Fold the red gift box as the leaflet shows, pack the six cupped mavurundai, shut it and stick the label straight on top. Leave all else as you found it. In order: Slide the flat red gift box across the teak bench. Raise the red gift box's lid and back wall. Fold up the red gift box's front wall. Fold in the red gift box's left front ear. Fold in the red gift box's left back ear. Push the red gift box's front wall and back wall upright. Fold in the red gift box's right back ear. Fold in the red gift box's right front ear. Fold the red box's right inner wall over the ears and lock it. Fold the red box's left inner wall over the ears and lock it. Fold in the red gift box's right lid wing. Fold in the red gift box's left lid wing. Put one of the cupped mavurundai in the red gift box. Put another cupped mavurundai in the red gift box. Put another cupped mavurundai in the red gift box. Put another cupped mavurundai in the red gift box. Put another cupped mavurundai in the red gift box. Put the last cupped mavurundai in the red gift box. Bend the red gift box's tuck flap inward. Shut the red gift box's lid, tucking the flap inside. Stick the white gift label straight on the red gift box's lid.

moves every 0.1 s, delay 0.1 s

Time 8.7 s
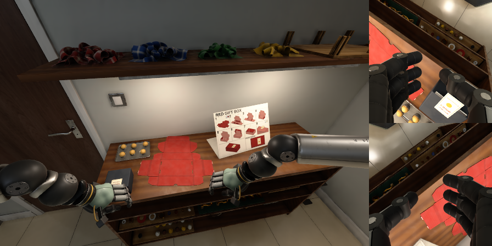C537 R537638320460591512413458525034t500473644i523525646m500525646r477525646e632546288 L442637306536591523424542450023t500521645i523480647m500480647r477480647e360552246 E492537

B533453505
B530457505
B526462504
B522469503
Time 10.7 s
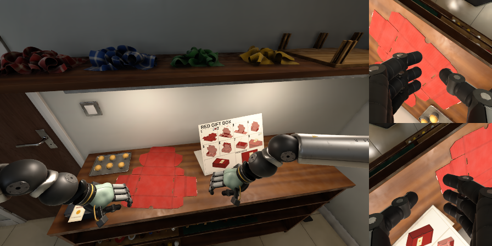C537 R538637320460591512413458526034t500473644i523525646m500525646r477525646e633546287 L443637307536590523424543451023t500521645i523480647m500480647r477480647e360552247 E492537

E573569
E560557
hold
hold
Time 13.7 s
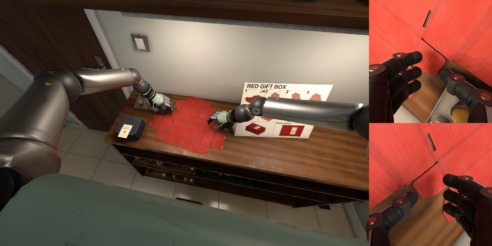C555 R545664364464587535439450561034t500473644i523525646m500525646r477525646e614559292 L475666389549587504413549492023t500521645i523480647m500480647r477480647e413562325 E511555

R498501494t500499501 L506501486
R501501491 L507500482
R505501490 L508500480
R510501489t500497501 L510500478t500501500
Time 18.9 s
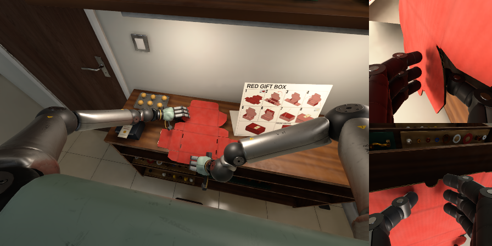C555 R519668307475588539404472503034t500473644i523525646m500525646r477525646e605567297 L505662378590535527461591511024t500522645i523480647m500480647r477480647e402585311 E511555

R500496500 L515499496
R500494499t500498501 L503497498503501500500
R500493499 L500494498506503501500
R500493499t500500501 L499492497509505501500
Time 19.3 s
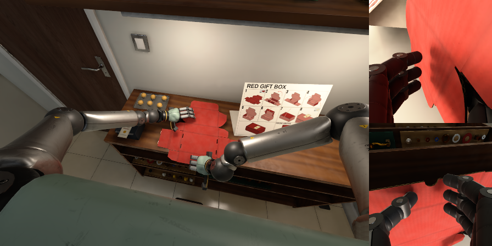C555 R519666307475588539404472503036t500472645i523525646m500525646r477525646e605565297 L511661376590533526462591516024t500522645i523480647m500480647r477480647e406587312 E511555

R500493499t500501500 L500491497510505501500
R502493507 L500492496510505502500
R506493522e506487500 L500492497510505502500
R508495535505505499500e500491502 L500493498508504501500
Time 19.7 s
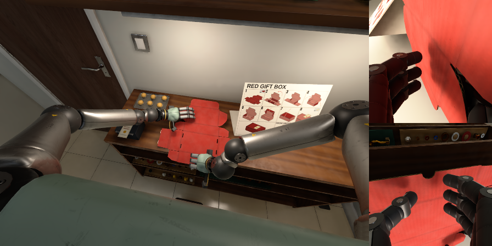C555 R520663311475588539404472502035t500473645i523525646m500525646r477525646e606562297 L511658376592532524462586533024t500522645i523480647m500480647r477480647e405585313 E511555

R505497542514514497500e485505509 L500497498
R501501536516516496500e476517510
R500507524512511497500e479516506
R501512512507506498500e487511504
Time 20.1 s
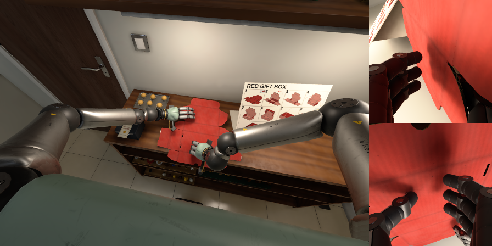C555 R521663326486581557405474515035t500473645i523525646m500525646r477525646e600565299 L510657375592531524462585536024t500522645i523480647m500480647r477480647e404584312 E511555

R501514504
R501512501t500498500 Lt500499500
R500509500t500497501 Lt500498500
Rt500495502
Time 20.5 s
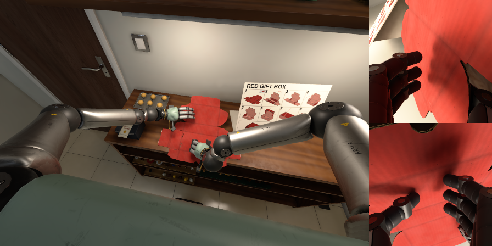C555 R522666329490579561405475517032t500476643i523526646m500525646r477525646e597569301 L510658376592531524462585536026t500524645i523480647m500480647r477480647e404584313 E511555

Lt500497500
Rt500494503
Rt500493503 L501493500507504501500t500496499
R499508499 L501484501519511503500t500496499
Rt500492503 L500479498527514504500t500495499
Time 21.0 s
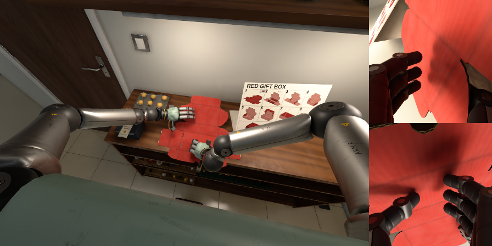C555 R522666329490579561405475517032t500476643i523526646m500525646r477525646e597569301 L511657375593530523463584540026t500524646i523480647m500480647r477480647e405584314 E511555

Rt500492503 L498481490527513503500
Rt500491503 L496484482525512503500e491481503
R499508497t500491503i500500501 L496485479524512504500
Rt500491503 L496487479524511506500t500497499
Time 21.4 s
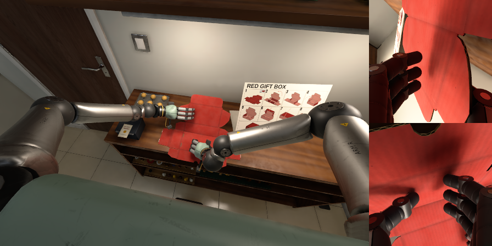C555 R522667329490579561405475517033t500475644i523525646m500525646r477525646e597569301 L510649371595527516471559575023t500521645i523480647m500480647r477480647e402577315 E511555

Rt500490503 L496490478525510509500
L496492477525510511500t500498499
Rt500490503 L495493476524511512500
L495495476523512512500e489480497
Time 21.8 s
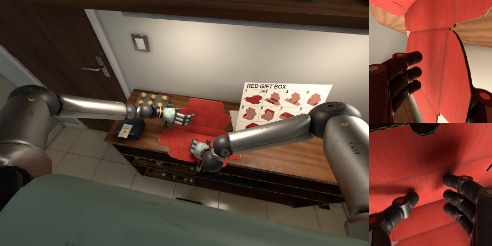C555 R522666329490578561405475517033t500474644i523525646m500525646r477525646e597569301 L508644362593534512479523595023t500520645i523480647m500480647r477480647e397567316 E511555

Rt500489503i500501501 L495497476522512511500e488487494
L494499476520513509500t500499499e489493493
L493500476519514508500
Rt500489503 L493502477517514506500t500499500
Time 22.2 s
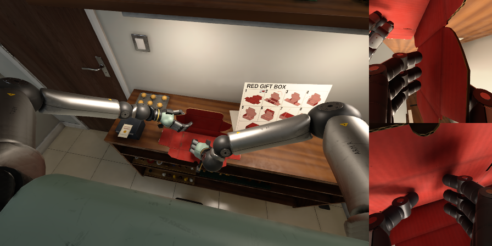C555 R521666329490578561405475517034t500474645i523524647m500525646r477525646e597569301 L505643351588546508499485599023t500521645i523480647m500480647r477480647e390560313 E511555

Rt500488503i500502501 L494504478515514505500t500499500e495498496
L494507478514514505500e494500495
L494509478514514505500e497501497
Ri500503501 L494510480514515504500e497502497
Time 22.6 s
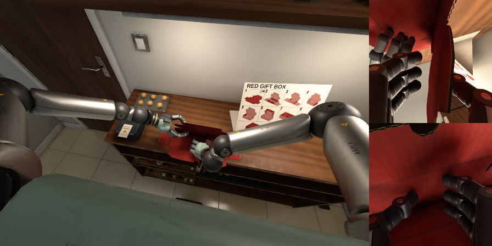C555 R521666329490578561405475517034t500474645i523524647m500525646r477525646e597569301 L502645342586552502519465592024t500522645i523480647m500480647r477480647e388559311 E511555

Rt500488503 L494512480514516504500e498502498
L495511484512513503500
L497508490508508501500
Rt500487502i500504500 L501500500500500499500
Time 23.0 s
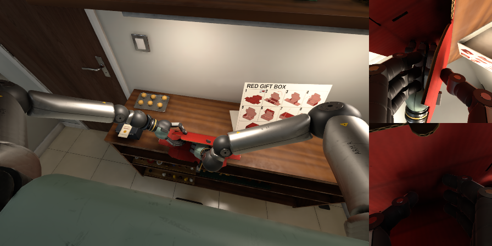C555 R521666329490578561405475517034t500474645i523524647m500525646r477525646e597569301 L499650334582557495540450577024t500522645i523480647m500480647r477480647e388559310 E511555

L505491511489490498500t500497499
L509484522482482497500
Ri500501500 L511484529479478496500
Rt500488503i500498500 L512487532477478494500
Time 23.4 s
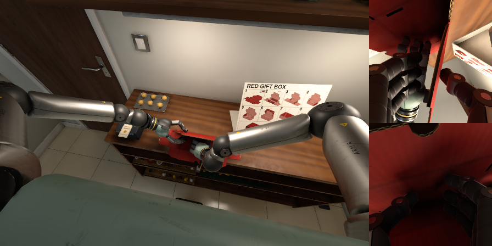C555 R522667329490578561405475517034t500473644i523528647m500525646r477525646e597569301 L501647338584554498529458586023t500521645i523480647m500480647r477480647e387560310 E511555

L512491533477479492500
L511496533475480491500
Ri500498500 L510500531473482489500
L509502529473485487500
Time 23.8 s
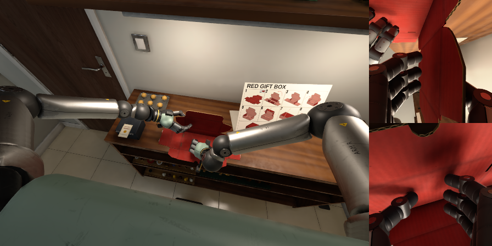C555 R521667329490578561405475517034t500473644i523527647m500525646r477525646e597569301 L505643353589545508495491600023t500521644i523480647m500480647r477480647e390566311 E511555

Rt500489503i500497499 L508504526474487487500e515522504
L492505522479490490500t500501500
Ri500497499 L467504520486493494500
L450502516490495496500
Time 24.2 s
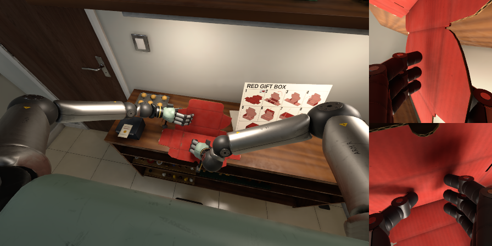C555 R521667329490578561405475517034t500474644i523526647m500525646r477525646e597569301 L506645364594532511478531593023t500520644i523480647m500480647r477480647e394574311 E511555

Ri500498500 L448501508493497498500
L457501496489495499500
L472499483481492500500
L482499473475490500500
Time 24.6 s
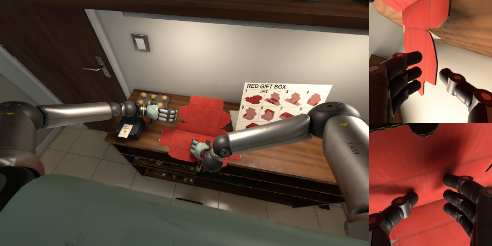C555 R522667329490578561405475517034t500474645i523525646m500525646r477525646e597569301 L485646368594531513473545585023t500521644i523480647m500480647r477480647e386573304 E511555

L487499469473489499500e480490480
L488500468471488499500
L488500468470488499500
R502503500494499500500t500489502i500499500 L488500467470488499500
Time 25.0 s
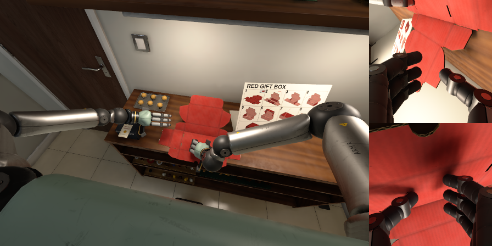C555 R522667329490578561405475517034t500474645i523525646m500525646r477525646e597569301 L478645356592535516462575555023t500521644i523480647m500480647r477480647e377569294 E511555

R505494504487498499500 L488499468471488499500
R511491509480498497500t500490502i500500501e503480504 L491500467473488499500
R515493513474497495500t500499500i500501500e495477507 L495504463477488499500
R516497515469497493500t500506499 L502512458483486499500
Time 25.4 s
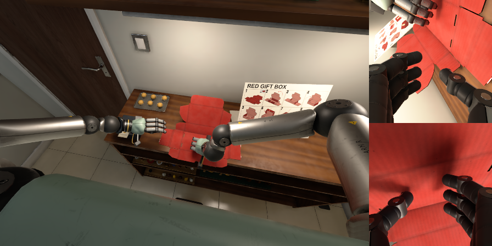C555 R524665332492590542403483519043t500465647i523525647m500525646r477525646e597562302 L472646339589542517457590505023t500521644i523480647m500480647r477480647e368563281 E511555

R515501515467497493500t500508498 L511521453492484499500
R511503511475498495500 L518527451498484499500
R505507504488499498500t500504499 L521530449500483500500
R502511499 L527530454500485500500e516541505
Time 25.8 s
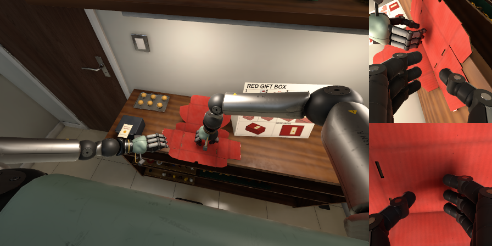C555 R530665337500600506402498518037t500471645i523525646m500525646r477525646e590560305 L476654322585543530459590486023t500521644i523480647m500480647r477480647e368567278 E511555

R502512498 L534530466501489500500
R501510499500500500500 L539528483501493500500
L539523498
R502509498500500499500i500501501 L534515510
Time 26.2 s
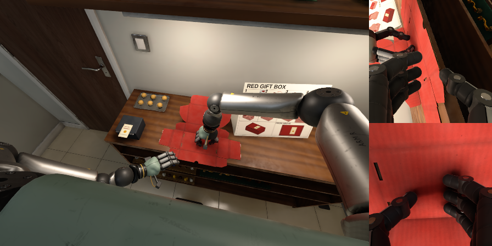C555 R530668338499600503402499518036t500472645i523525646m500525646r477525646e589562306 L490667309579543544463590479023t500521644i523480647m500480647r477480647e377587281 E511555

R502509498t500503500i500500501m500499500r500498500 L527506516
Rt500508498i500498500m500496499r500496499 L517501514
Rt500513497i500495500m500494499r500493499 L508499507
Rt500514496
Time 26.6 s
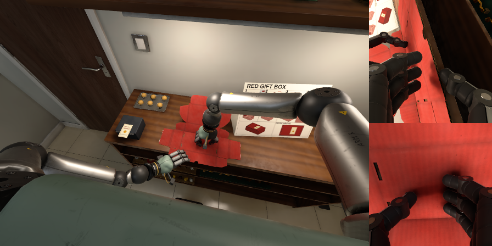C555 R530668337500600502402500518036t500472645i523525645m500525646r477524646e588562306 L501671314579543545463590479023t500521644i523480647m500480647r477480647e385595285 E511555

Rt500511497
Rt500503500i500498501m500499501r500501500
R505508497t500490503i500505502m500506502r500508501 L502493500500501500500t500503500i500497500m500497500r500497500
R505510497i500506503m500507502r500509501 L503481502500502500500e495488506
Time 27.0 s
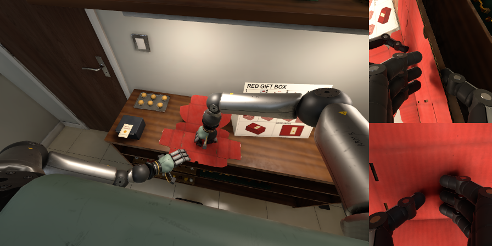C555 R529668337499600502402498518019t500484641i523521644m500520645r477519645e589562306 L502671314579543545463590479023t500521644i523480647m500480647r477480647e385595285 E511555

R505511498t500490503i500507504m500508503r500509502 L503473507t500503500e493483508
Rt500490503i500507504m500508503r500508502 L504471513
Rt500489503i500507504m500509503 L506473521
Rt500489503i500507504 L507479529t500493499
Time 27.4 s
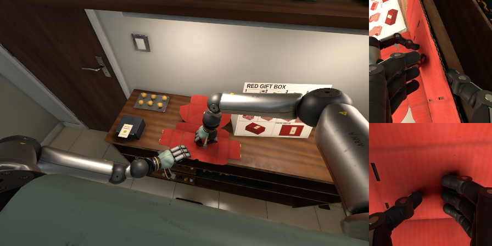C555 R529668338499600502402498518026t500479643i523523645m500522646r477525646e589562306 L502662317579543543462590479035t500530646i523477647m500477647r477477647e382589288 E511555

Rt500489503i500507504m500509503 L508488533t500492499
Rt500489502i500508503m500509502 L508498535t500492499
Rt500489503i500509504m500510502 L507502528t500492499
Rt500489503r500502501 L504501516t500492499
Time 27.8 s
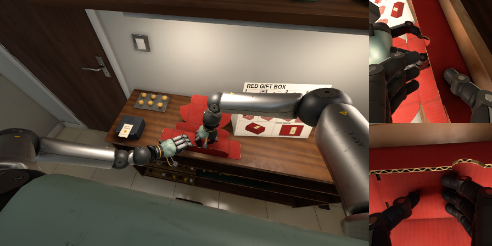C555 R529668338499600503402498518031t500475644i523523646m500524646r477528647e589562307 L505657329579543543462590479033t500528645i523477647m500477647r477477647e383586293 E511555

Ri500510504 L496500502
Rm500508502r500501501 L486499491
Rt500489502i500511503 L476503484501501501500
Ri500512503r500500501 L470508485500504501500t500502500
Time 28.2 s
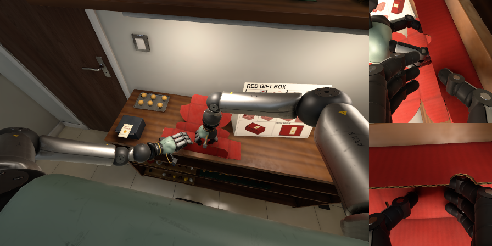C555 R529668338499600502402499518035t500474645i523523646m500527647r477528647e588562306 L502657329580543543463590479025t500520644i523477647m500477647r477477647e382585291 E511555

Ri500513503r500499500 L467511490500509502500t500503501e484479492
L466513496499516504500t500504501
Ri500514503 L475508506498516504500
Rt500491502m500506501r500498499 L491498517498509504500t500503500
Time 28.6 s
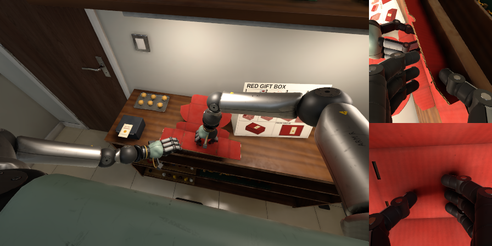C555 R529668338499600503402499518037t500472645i523523646m500527647r477528647e589562307 L487661325584546529456589485027t500522645i523477647m500477647r477477647e374575288 E511555

Ri500515503 L506492523499505503500t500502500
Rm500505501r500498499 L516492524500507501500
Ri500516503m500505502 L523495518500511500500t500501500
Rm500504502 L527497510500515500500
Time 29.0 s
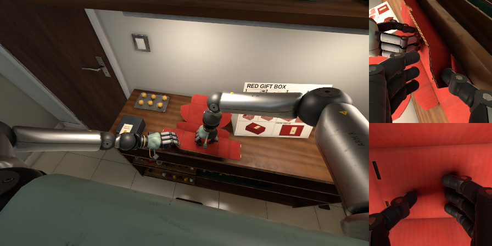C555 R530668338499600502402499518037t500472645i523523646m500527647r477526647e588562307 L489659333585549521453587489029t500524645i523477647m500477647r477477647e377574292 E511555

Rt500492502i500517503 L528499501500517501500
L527502492500517501500
Rm500503501 L525505484500515500500
Ri500517503 L519508478499512500500e517504515
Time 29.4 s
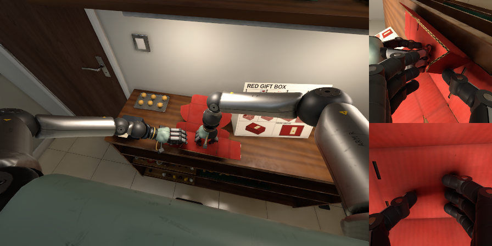C555 R529668338499600502402499518037t500472645i523524646m500527647r477526646e588562306 L500659333587549500451587500030t500525645i523477647m500477647r477477647e386576302 E511555

L512508481499508500500
Ri500517503m500502501 L506504491500504500500
Rt500492502 L492498502500500501500
Rt500493502m500501501 L475491517501498502500
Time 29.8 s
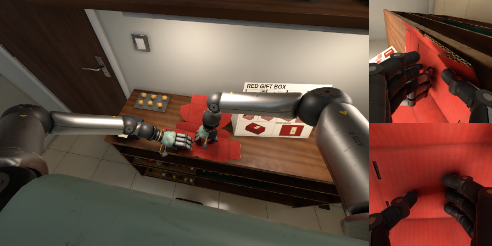C555 R529668338499600502402499518037t500472645i523525646m500527647r477526646e588562306 L506662327587549489452587506029t500524645i523477647m500477647r477477647e390577306 E511555

Ri500518503 L462487525505498501500
L458488525511501499500
Rt500493502i500518504m500500502 L463493528515505498500
Rm500499502 L473498537518507497500
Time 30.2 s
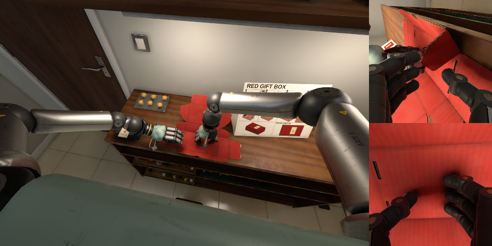C555 R529668338499600502402499518037t500473645i523525646m500528647r477526646e588562306 L491657335586550494451586513030t500525645i523477647m500477647r477477647e383571301 E511555

R503513496t500494502 L486503543520511496500
L496508543520516496500e528504527
Ri500518503 L504510540520519497500e538505534
Rt500495501m500499500 L508512536520520498500e544507534
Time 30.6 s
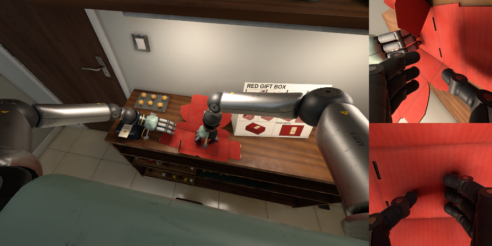C555 R530668338499600503402498518037t500472645i523526647m500527647r477526646e589562306 L483659352588547493461580545030t500525645i523477647m500477647r477477647e388571307 E511555

L516513524515516498500
Rm500498500 L527513510509509499500
Rt500495501 L524508494503503501500
Rt500496501m500497500 L509496484
